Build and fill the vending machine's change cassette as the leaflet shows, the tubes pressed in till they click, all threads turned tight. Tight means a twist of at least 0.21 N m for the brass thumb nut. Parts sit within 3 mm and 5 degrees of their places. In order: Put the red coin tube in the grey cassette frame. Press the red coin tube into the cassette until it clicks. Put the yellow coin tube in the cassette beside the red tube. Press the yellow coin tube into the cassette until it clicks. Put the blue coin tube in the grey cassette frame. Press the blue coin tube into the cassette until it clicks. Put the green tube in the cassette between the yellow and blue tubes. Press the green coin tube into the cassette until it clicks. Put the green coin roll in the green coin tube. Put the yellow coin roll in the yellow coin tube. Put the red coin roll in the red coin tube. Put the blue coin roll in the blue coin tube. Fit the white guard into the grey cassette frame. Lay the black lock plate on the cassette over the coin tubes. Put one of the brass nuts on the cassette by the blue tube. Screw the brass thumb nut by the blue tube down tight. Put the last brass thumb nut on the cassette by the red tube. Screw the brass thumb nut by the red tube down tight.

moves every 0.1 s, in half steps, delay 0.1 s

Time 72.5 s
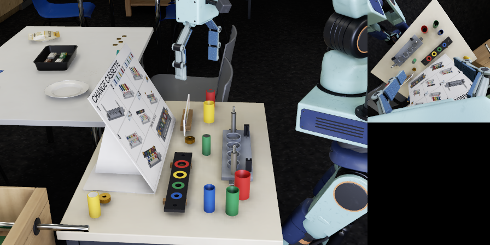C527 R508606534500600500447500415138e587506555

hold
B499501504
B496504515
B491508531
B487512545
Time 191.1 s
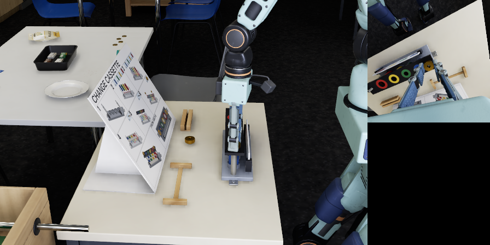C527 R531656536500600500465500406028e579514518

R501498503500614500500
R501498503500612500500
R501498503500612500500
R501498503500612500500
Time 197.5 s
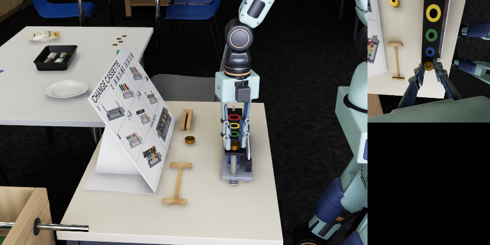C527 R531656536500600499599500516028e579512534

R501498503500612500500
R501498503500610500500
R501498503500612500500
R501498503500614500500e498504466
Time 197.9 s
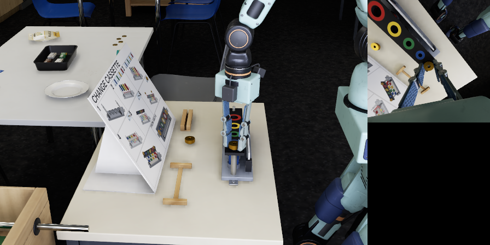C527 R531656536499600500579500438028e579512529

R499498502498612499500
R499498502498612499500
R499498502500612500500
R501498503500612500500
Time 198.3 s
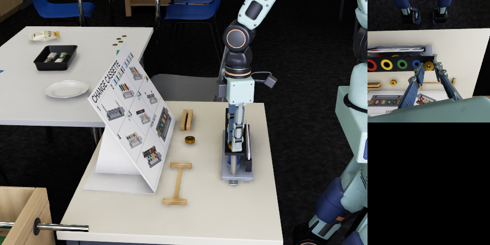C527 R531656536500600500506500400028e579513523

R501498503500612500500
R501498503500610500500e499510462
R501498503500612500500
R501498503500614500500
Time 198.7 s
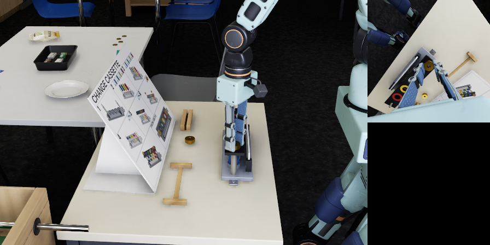C527 R531656535500600500430500428028e579515516

R501498503500612500500
R501498503500612500500e498516455
R501498503500610500500
R501498503500612500500
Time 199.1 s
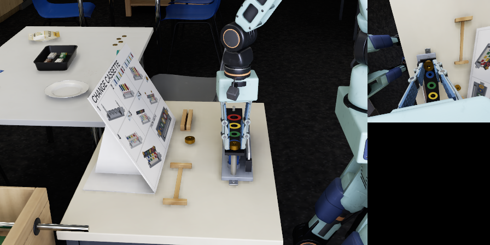C527 R531656535500600500400500504028e578517507

R501498503500610500500
R501498503500594500500e499524453
R501498503500572500500
R501498503501542498500
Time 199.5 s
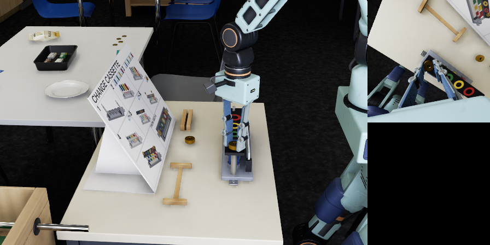C527 R531656536500600499432500574028e578522498

R501498503501516498500
hold
hold
R501498503502498501510
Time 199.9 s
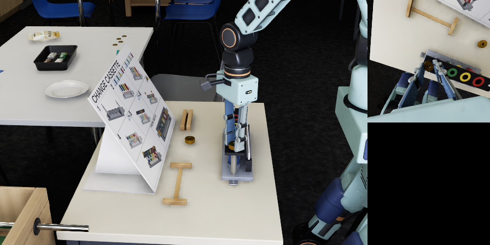C527 R531656536500600500448500585028e578524495

R501498503502498501509
hold
hold
R500500500500496500500
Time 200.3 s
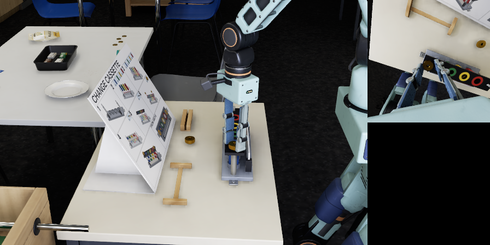C527 R531656536500600500447499585037e578524495

R500500500500472500500
R500500500500442500500
R500500500500414500500
R501500498501396498500
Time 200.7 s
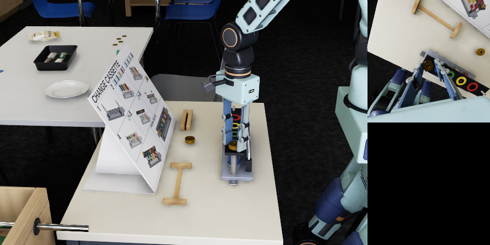C527 R531656536499600500430499572037e578522498

R500500500501392498500
R500498500500388500500
R500498500500390500500e504484539
R500500500500390500500
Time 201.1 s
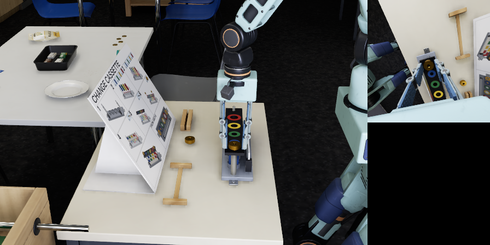C527 R531656536500600500400500500037e579517508

R500500500500388500500
R501500503500388500500
R500500500500390500500
R501500498500388500500
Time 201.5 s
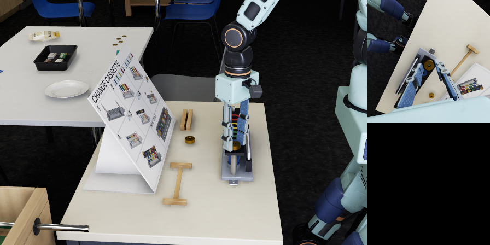C527 R531656536500600500426500433037e579514517

R500500500500388500500
R499500502502388501500e501496522
R498500499502390501500
R501500498501390498500
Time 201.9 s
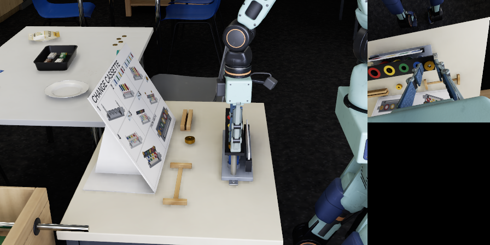C527 R531656536500600500512500401037e579513523

R502500501501388498500
R500500500500390500500
R500500500500390500500
R500500500500388500500
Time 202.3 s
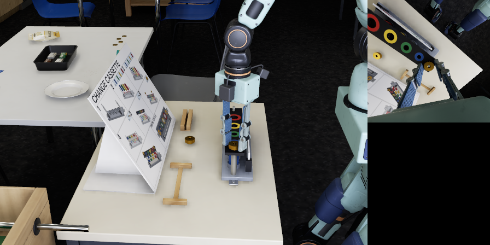C527 R531656536500600500581500441037e579512529

R500498500500390500500
R500498500500390500500
R500500500500388500500e501500518
R500502500500388500500
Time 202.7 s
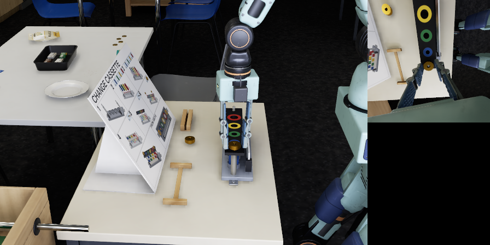C527 R531656536500600500598500521037e579512535

R500500500500390500500
R500500500500392500500
R500500500500406500500
R500500500500426500500
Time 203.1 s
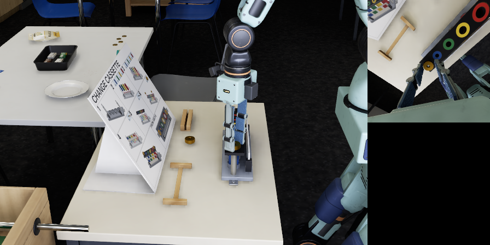C527 R531656536500600500550500586037e579512540

R500500500499460502500
R500500500499486502500
R500500500500498500500
R500500500500500500482
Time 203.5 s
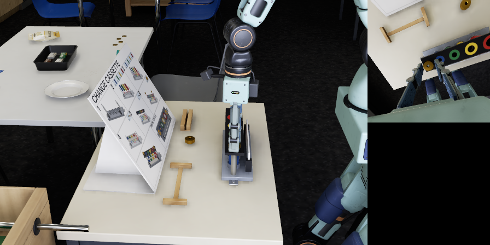C527 R531656536500600500517500598037e580512542

R500500500500502500500
hold
hold
hold
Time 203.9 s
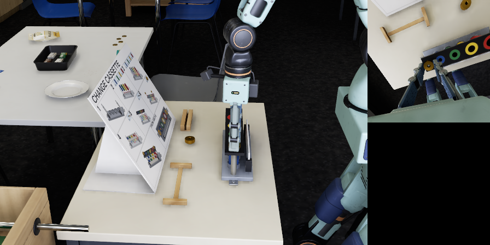C527 R531656536500600500518500598029e579512542

hold
R501500503500504500500
R501500503500528500500
R501500503500558500500
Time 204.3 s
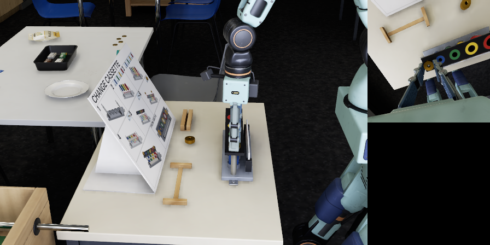C527 R531656536500600500519500598029e579512542

R501500503500586500500
R501500503500606500500
R501500503500614500500
R501500503498614499500e498500471
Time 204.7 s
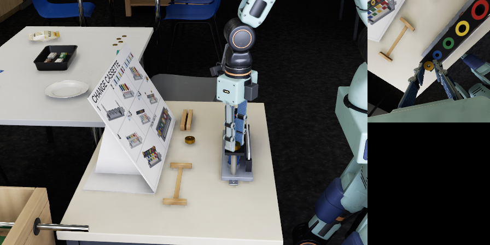C527 R531656536500600500570500572029e579512538

R501500503498614499500
R501500503500614500500
R501500503500612500500
R501500503500614500500
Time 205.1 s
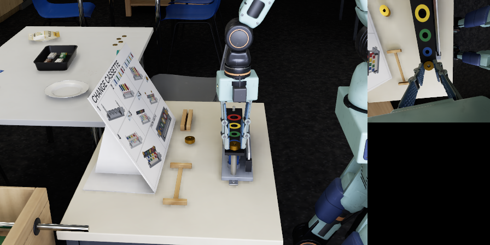C527 R531656536500600499600500496029e579512533

R501500503500614500500
R501500503500614500500
R501498503500612500500
R501498503500614500500
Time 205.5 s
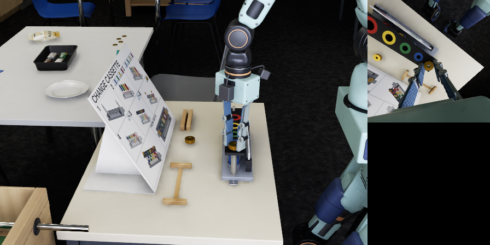C527 R531656536500600500564500423029e579512528

R501498503498614499500e497506463
R501498503498612499500
R501498503498612499500
R501498503498614499500
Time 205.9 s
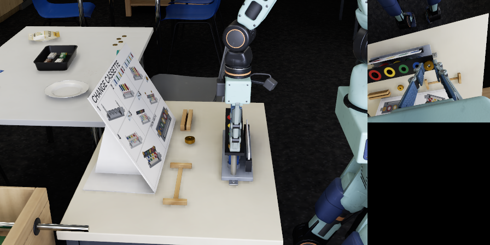C527 R531656536500600500486500401029e579514521

R501498503500612500500
R501498503500612500500
R501498503500612500500
R501498503500614500500
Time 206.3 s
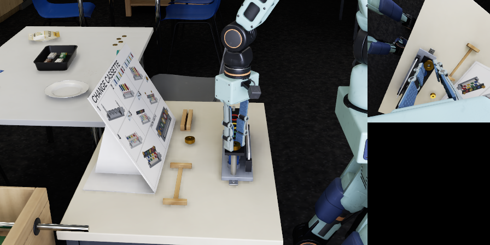C527 R531656536500600500417500444029e579515514

R501498503500614500500
R501498503500612500500e498518451
R501498503500612500500
R501498503500610500500
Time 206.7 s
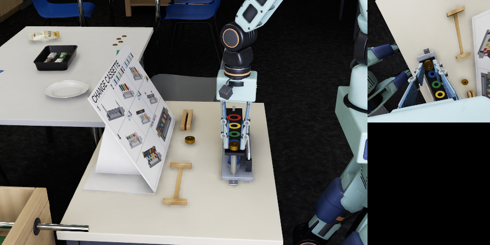C527 R531656536500600499403500525029e578518505

R501498503500594500500
R501498503500574500500
R501498503501542498500
R501498503501516498500
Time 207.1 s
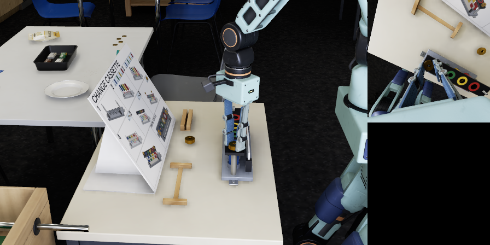C527 R531656536500600499442500581029e578522497

hold
hold
R501498503500500500510
R501498503500500500509
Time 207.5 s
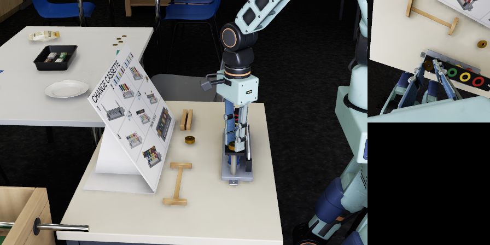C527 R531656536500600500447500585029e578523496

hold
hold
R500500500500484500500
R500500500500456500500
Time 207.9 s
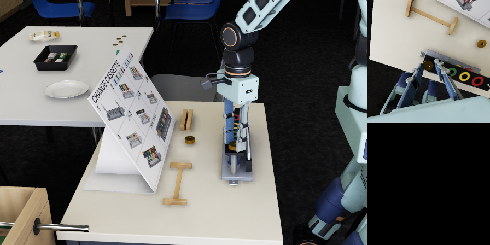C527 R531656536500600500448500585038e578523496

R500500500502428501500e504486524
R500500500500406500500
R501500498501392498500
R500498500500390500500
